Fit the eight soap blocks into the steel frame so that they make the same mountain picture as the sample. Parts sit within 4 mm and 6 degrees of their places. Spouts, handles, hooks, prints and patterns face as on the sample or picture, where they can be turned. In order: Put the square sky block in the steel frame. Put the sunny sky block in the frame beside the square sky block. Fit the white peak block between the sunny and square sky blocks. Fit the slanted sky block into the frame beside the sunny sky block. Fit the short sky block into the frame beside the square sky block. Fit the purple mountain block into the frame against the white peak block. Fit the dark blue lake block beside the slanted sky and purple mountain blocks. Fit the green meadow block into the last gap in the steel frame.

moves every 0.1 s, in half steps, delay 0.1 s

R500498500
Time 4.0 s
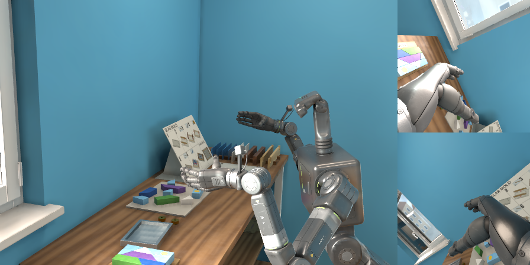C512 R558598777439492421426471560096t515488623i521606624m504606625r487607622l472604602e642679795 L502607617464489593590469531096t515512623i521394624m504394625r487393622l472396602e573677574

Lm500502500
Li498500500m500519499r500511501l500502501
Li496500500m500544485r500542494l502524507
L499498497i495500500m502555462r502563467l506554496
Lm502541456r503551448l507561468
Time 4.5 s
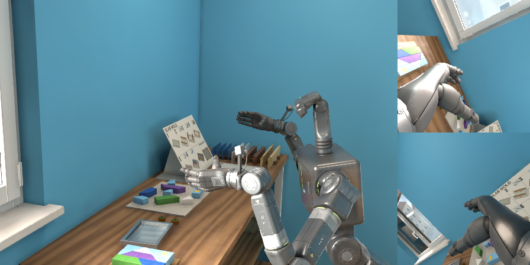C512 R558598778439492421426471560096t515488623i521606624m504606625r487607622l472604602e642679795 L502607617464489593590469531086t515512623i518395624m504428617r487423620l473411608e573677574

Li498500500m502518469l505539455
Ll501511465
Lm500501494l500499484
Lm500500495r500499495l500499494
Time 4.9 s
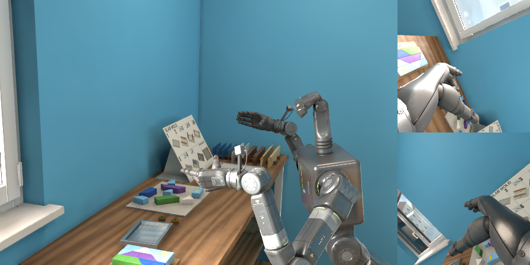C512 R558598778439492421426471560096t515488623i521606624m504606625r487607622l472604602e642679795 L502607617464489593590469531072t515512623i516395624m506457579r490460571l478462564e573677573

R501494498e489502500 L502494501l501500497
R503480499e474498500 L504480500e510478491
R505464498499500502500e463488500 L504460500499500502500r500500499e518456488
R505448498e460472503 L503446497e521442487
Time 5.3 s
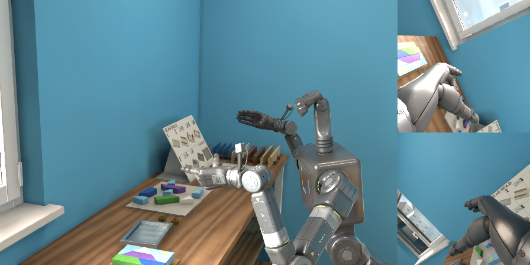C512 R558596778439492421426471560096t515488623i521606624m504606625r487607622l472604602e640679796 L502604617464489593590469531072t515512623i515395624m506456574r490460567l479461560e573675573

R503440497e462460508 L503438499e515434489
R501444498e471456507 L501446498e516440494
R498450499e478458502 L498450499e514444497
R498454499e484460498 L498456499e515450500
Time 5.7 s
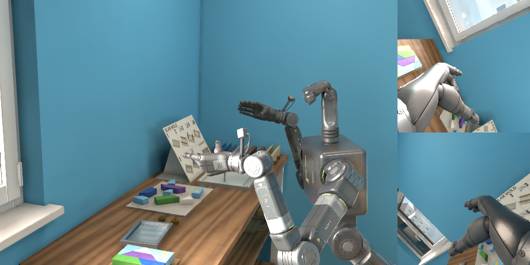C512 R559585777439491421426471560096t515488623i521606624m504606625r487607622l472604602e633672797 L503593617464489593590470531072t515512623i515395624m506456574r490460566l479461560e576663571

R498454499e484460498 L498456499e513450499
R498456499e486460496 L496460498e515452500
R496456498e486460496 L496458498e513450499
R494458498e484460496 L496460498501500498500e514450497
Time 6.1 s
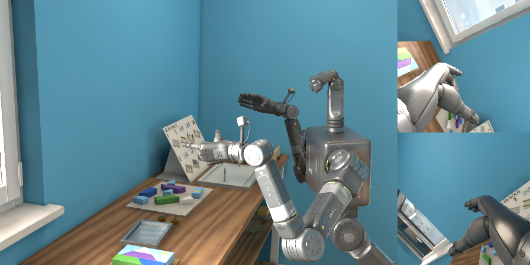C512 R559576777439491421426471561096t515488623i521606624m504606625r487607622l472604602e629664796 L502585617464489593590470531072t515512623i515395624m506456574r490460566l479461560e579653571

R496460498501500498500e482464492 L496464498e514454497
R496472500e483474484 L496476498e518464499
R496488498e484490487 L496490498e513480499
hold
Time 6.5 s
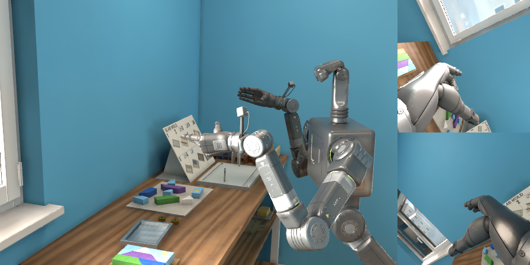C512 R558569777439492421426472560096t515488623i521606624m504606625r487607622l472604602e626657795 L502578617464489593590469531072t515512623i515395624m506456574r490460566l479461560e582644570

hold
R498496499
hold
hold
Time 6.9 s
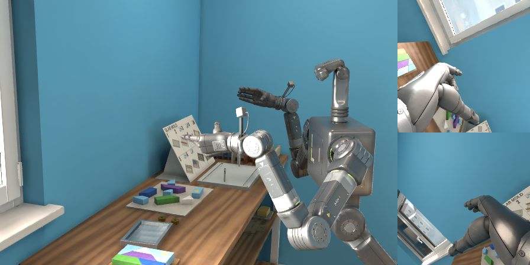C512 R557570777439492421426472560096t515488623i521606624m504606625r487607622l472604602e625658794 L502579617464489593590469531072t515512623i515395624m506456574r490460566l479461560e582644570

B500501497
B501502489
B501505477
B502507466
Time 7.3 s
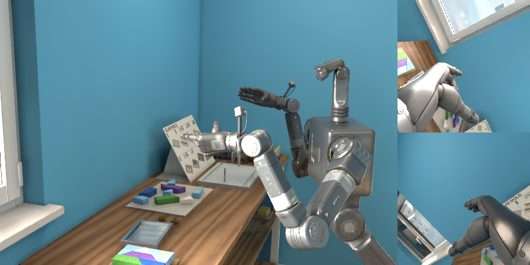C512 R559570778438492422427472562096t515488623i521606624m504606625r487607622l472604602e626657794 L500579619466489593590469530072t515512623i515395624m506456574r490460566l479461560e581644570

B503509456
B504511447
B504513439
B504514432
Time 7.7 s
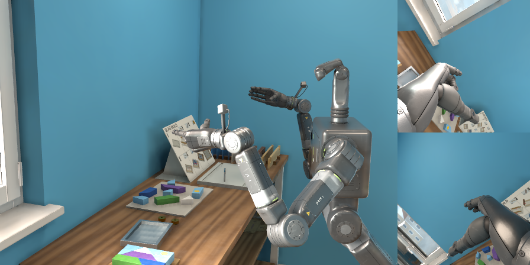C512 R572570783428492431436472571096t515488623i521606624m504606625r487607622l472604602e639657790 L492579633479489597594469517072t515512623i515395624m506456574r490460566l479461560e567643573

B505515425
B505516422
B505517417
B505516417
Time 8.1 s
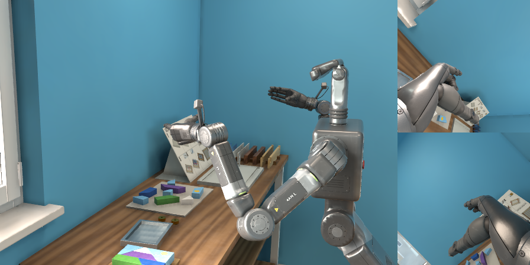C512 R594570787415492449453472583096t515488623i521606624m504606625r487607622l472604602e660657779 L484579658500489599595469497072t515512623i515395624m506456574r490460566l479461560e544643583

B506517416
B506517418
B506516421
B505515425
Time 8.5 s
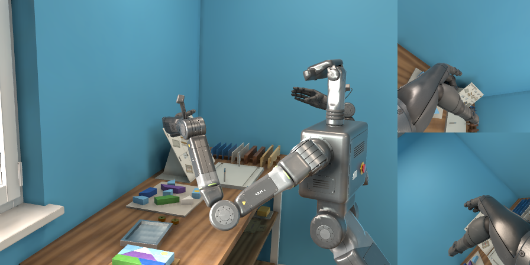C512 R618570786405492471474471592096t515488623i521606624m504606625r487607622l472604602e680657763 L480579686524489596591469474072t515512623i515395624m506456574r490460566l479461560e522643599

B504514431
B504513437
B504511446
B503510454
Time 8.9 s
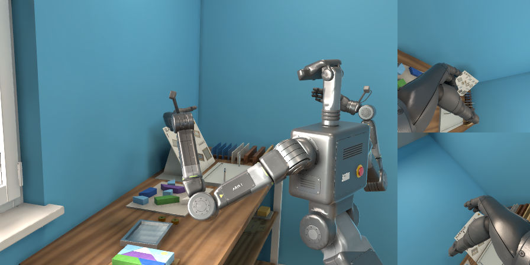C512 R637570780401492490492471596096t515488623i521606624m504606625r487607622l472604602e694657745 L482579710542489590585469457072t515512623i515395624m506456574r490460566l479461560e506643617

B502507464
B501505474
B501503487
hold
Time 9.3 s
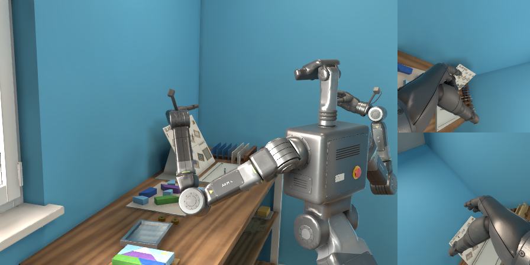C512 R646570777400492499501472596096t515488623i521606624m504606625r487607622l472604602e700657734 L485579721551489586580469449072t515512623i515395624m506456574r490460566l479461560e499643628

hold
hold
hold
hold
L497500501
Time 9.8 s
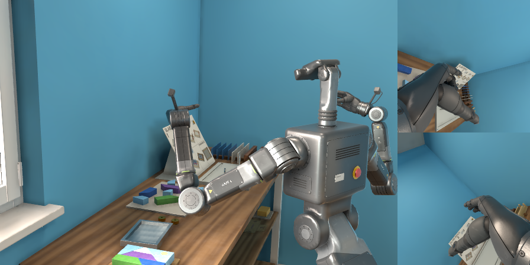C512 R646570777400492499502472596096t515488623i521606624m504606625r487607622l472604602e700657734 L485579721551489586580469449072t515512623i515395624m506456574r490460566l479461560e498643629

L498506506496500498500
L497518518491500496500
L495536533483498493500
L494554545476496490500
L492572555468494489500
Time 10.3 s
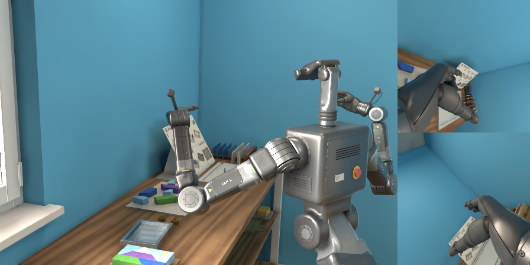C512 R646570776400492499502471596096t515488623i521606624m504606625r487607622l472604602e700657734 L485582724550493586580465451072t515512623i516395624m506456574r490460566l479461560e498643630

L490588561460490488500e490480520
L485602561453486487500e488474519
L483616556448482489500e487472521
L478624547445476492500e487472525
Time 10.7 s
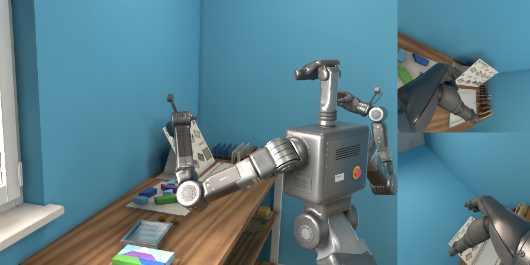C512 R646570777400492499502472596096t515488623i521606624m504606625r487607622l472604602e700657734 L483599736545511589578448467072t515512623i515395624m506456574r490460566l479461560e496640634

L473632534441470495500e488470528
L464632520440466499500e488466528
L456628501439462505500e490464528
L448618485441458512500e489464526
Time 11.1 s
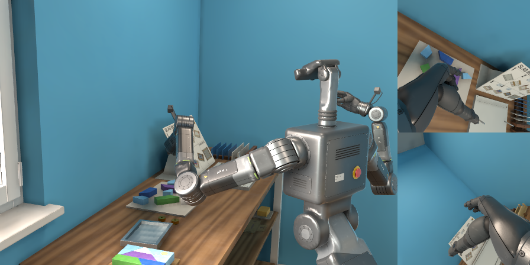C512 R646570777400492499502472596096t515488623i521606624m504606625r487607622l472604602e700657734 L477626743530543585579439503072t515512623i515394624m506456574r490460566l479461560e494634639

L441600469447454519500e491466527
L435582458451454523500e492466525
L435562449456456527500e493468521
L432544444461458531500e494468519
